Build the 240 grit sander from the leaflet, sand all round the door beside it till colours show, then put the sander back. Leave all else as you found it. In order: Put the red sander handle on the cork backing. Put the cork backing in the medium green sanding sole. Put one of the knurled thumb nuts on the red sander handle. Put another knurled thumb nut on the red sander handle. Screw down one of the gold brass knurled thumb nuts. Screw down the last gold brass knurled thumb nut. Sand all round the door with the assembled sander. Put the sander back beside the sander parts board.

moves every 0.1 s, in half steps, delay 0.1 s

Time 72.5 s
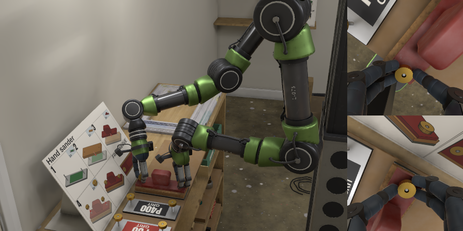C527 R463711559500600500457500590018t500482645i512518646m488519646e536631597 L497711550500600500458501591018t500518644i512484646m488481646e582650497

R502498501500510500500t500499500i500501500m500499500 L501498503501510503500t500499500i500500499m500503499
R502498501500548500500t500504498i500497498m500496498 L504500502499548502500t500495498i500503498m500506498
R502500501500588500500t500509496i500494497m500492497 L504500502500588500500t500492497i500506498m500507497
R502498501500618500500t500509497 L504498502500618500500t500493497
R501498503500634500500i500494498m500493498 L504498502500634500500t500495499i500503500m500505499
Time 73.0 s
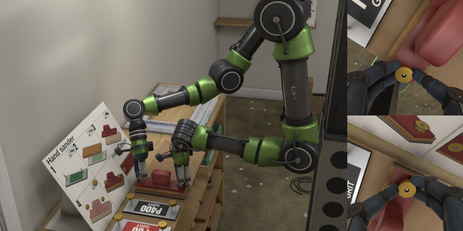C527 R463712559500600501491499600016t500484644i512516645m488518646e542636599 L497712550500600499491501600017t500518644i512485645m488482646e579651500

R502498501499640502500 L504496502502640501500t500494498i500503499
R500498500499642502500 L504496502501642498500t500493498i500505498m500506498
R501496498497618503500 L504498502501620498500t500492497m500507497
R499496497496576505500 L502498501502578496500
Li500505499m500508498
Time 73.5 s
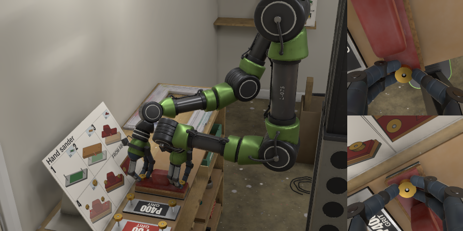C527 R462711560501600500570500572016t500484644i512516645m488517646e556644600 L498712550499600501570500571016t500517644i512485645m488482646e566652505

L502496501
Lt500494498i500504499m500506498
Lt500495499i500503499m500505499
hold
Rt500505498i500496499m500495499 Lt500496499i500502499m500504499
R504498502500502500500t500502500i500499500m500498500 L502498501t500498499i500501499m500502499
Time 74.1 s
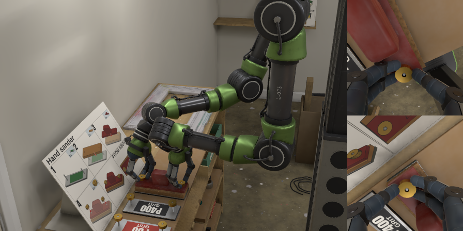C527 R462711559500600499574501568016t500484644i512516646m488518646e557644600 L498711550500600501574499567017t500518645i512485646m488482647e564652506

R504498502500500500500t500499500i500501500m500501500 Lt500501500i500499500m500499500
R504498502500486500500t500498500i500502500m500502500 L502498501499486502500t500502500i500498500m500498500
R504498500500466500500t500497500i500503500m500503500 L504498502499466502500t500503500i500497500m500497500
R504498500501430498500 L504500500500428500500i500497500
R504498500501396498500 L502500501500396500500t500501499
R503498499500372500500 L502500501500372500500t500501500i500497501m500499500
